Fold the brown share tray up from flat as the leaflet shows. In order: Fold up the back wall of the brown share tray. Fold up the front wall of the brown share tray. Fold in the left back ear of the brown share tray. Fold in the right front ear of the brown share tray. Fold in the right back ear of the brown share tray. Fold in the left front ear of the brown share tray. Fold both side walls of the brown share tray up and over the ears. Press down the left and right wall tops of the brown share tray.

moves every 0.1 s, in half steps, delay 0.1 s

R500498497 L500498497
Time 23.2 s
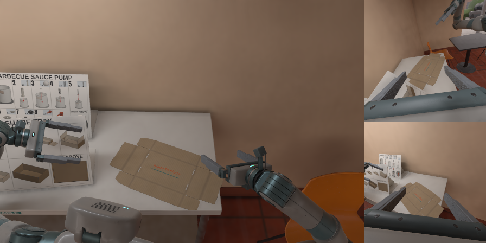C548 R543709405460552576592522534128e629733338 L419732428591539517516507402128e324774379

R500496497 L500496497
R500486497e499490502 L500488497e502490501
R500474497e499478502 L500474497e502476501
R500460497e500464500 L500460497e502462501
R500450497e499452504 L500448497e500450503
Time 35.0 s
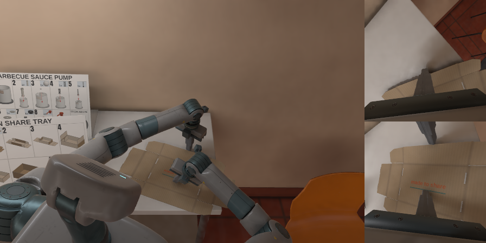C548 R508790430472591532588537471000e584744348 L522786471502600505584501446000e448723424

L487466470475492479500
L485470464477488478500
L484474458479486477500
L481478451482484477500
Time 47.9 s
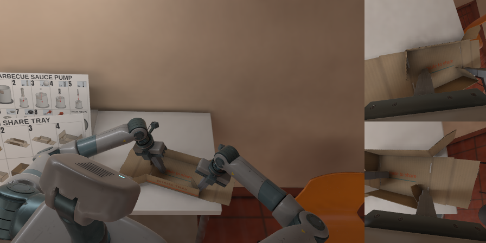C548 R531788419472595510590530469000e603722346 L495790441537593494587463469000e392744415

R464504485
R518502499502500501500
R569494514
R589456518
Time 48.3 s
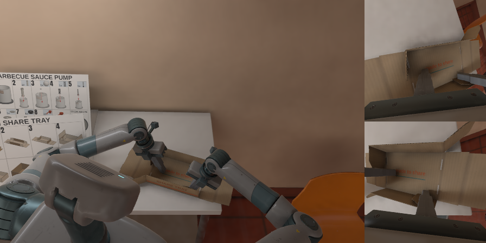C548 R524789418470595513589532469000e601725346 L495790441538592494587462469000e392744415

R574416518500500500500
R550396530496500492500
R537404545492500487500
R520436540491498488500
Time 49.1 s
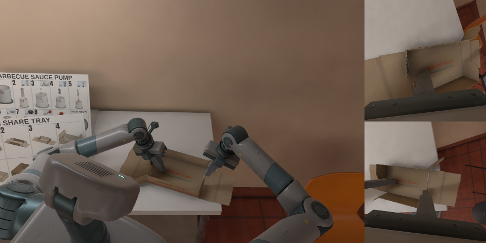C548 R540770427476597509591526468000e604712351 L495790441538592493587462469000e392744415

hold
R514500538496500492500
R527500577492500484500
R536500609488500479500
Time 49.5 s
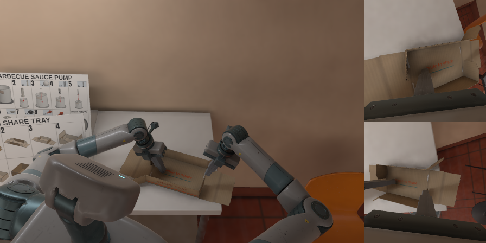C548 R540770428477597508591525468000e604711352 L495790441538592494587462469000e391744415

R537504615487500478500
R536520606487500478500
R533542589487500478500
R523574559493500482500
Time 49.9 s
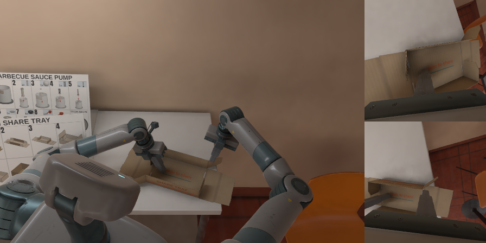C548 R547772447488599500594512467000e590706369 L495790441538592493587462469000e392744415

R516594522497500490500
R528582469503500500500
R541578418506500509500
R528530399513500517500
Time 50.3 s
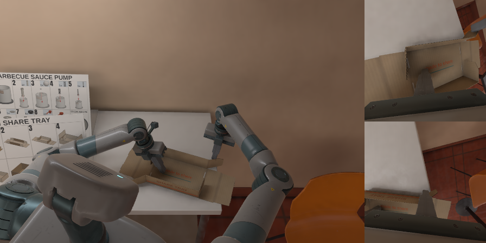C548 R550784453494600496594504467000e581709375 L495790441538592494587462469000e392744415

R494500394519500521500
R450494413523502522500
R420492441526502522500
R406494475527502520500
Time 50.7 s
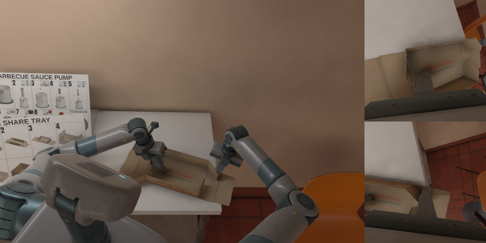C548 R551788437485599506593516467000e598715357 L495790441537592493587462469000e391744415

R406500503526502515500
R423506527520502510500e481524509
R437508541512500507500
R459506545506500505500
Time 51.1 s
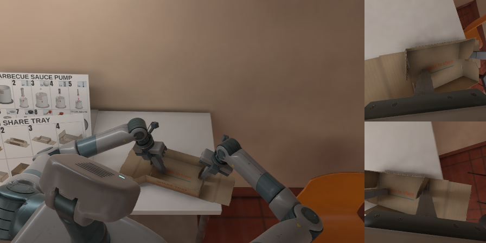C548 R536788435476595521591529470000e600721351 L495790441538592494587462469000e391744415

R479504532
R515502486
R546494442
R556456427
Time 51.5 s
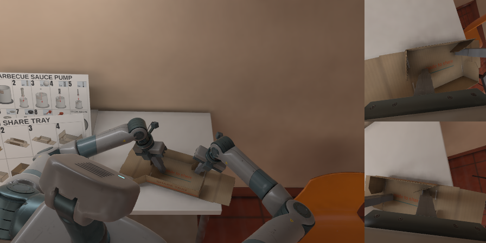C548 R532789441474594523590532471000e597722354 L495790441538592493587462469000e392744415

R543414442502500501500 L500500497502500501500
R502392467504500501500 L494466498501500508500
R460404483508500503500 L486426499503500517500
R423460493508500503500 L472392497505500521500
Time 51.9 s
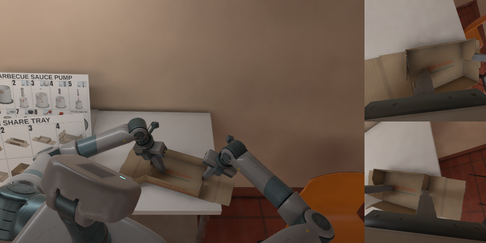C548 R539778431474593525590533471000e606717345 L494790441536593494588464469000e392744416

R408520499508500503500 L457390483505502524500
R424580501506500502500 L441420456504502525500e491440538
R453606503506500502500 L426454428503500527500e469438532
R480594500 L417482411503500527500e451430529
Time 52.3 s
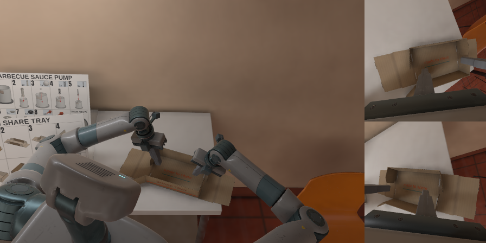C548 R526778431473592529589535472000e602721349 L489773439524597496591476467000e394734423

R494564498 L414498404503500527500e453438523
R500530497 L419518408502500524500e461450516
L427542416502500521500e468474506
L449576445499500514500e476504492
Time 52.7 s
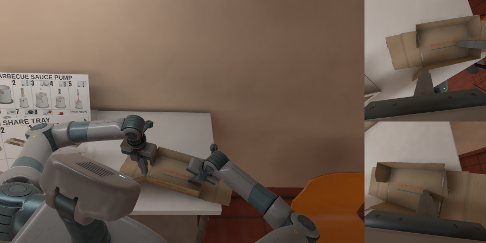C548 R524790431472591531589537473000e599727347 L475771424510600499594490467000e386724427

R501508498500500500500 L469596477
L469582529500500497500
L461552573501500488500
L475520598498500479500
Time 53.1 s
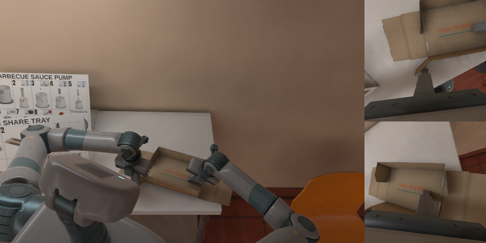C548 R524790431472591531589537473000e599728347 L468785419504600499594496467000e381726425

L505502601492500474500
L549494581487500473500
L577490557486500475500
L593494522489500477500
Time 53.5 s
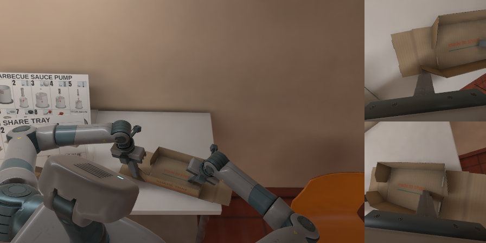C548 R524790431472591531589537473000e599728347 L467788435517598495593482468000e373724423

L591500495494500481500
L578506468499500484500
L561508455501500488500
R500508497 L540506453
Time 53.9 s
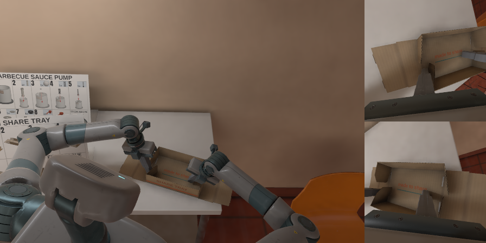C548 R524790431472591531589537473000e599728347 L482788437528595490590470469000e381728424

L519504464501500496500
L484502511
L454494555
L442456572
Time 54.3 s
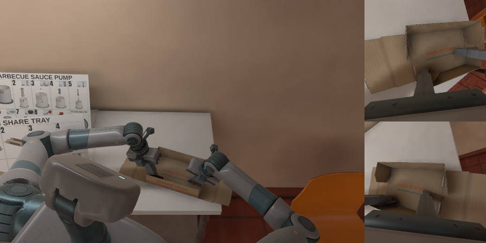C548 R524790431472591531589537473000e599728347 L487789431531595490589467468000e382730423

R501502498 L448420556502500501500e469442519
R506466495 L453424540504500508500e479442522
R516424492498500499500 L449454532505502516500
R534392488495500494500e529432514 L442484532505502524500
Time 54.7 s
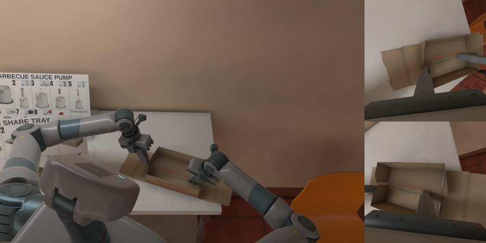C548 R524789431472591531589537473000e599727347 L477779442530595491589469468000e376722425

R551390481490500487500 L440496530505502526500
R577426470483498480500 L439502532505502526500
R601464461476498475500 L439508529507502525500
R615502456473498473500 L440512530508502526500
